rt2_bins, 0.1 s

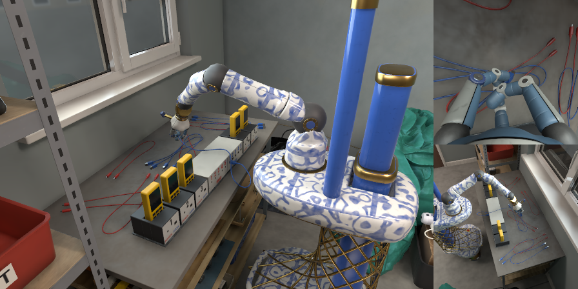R 715 -128 835, 44 -25 -87, -32 -94 11, 9, tips 0 -1 139, -18 -10 95, -11 -13 142. Base. Camera -118 975 1501, 43 -77 -47, -88 -47 -4

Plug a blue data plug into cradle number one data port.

0 128 128 128 128 128 128 237 128 128 128 128 128 128 128 128 128 128 128 128
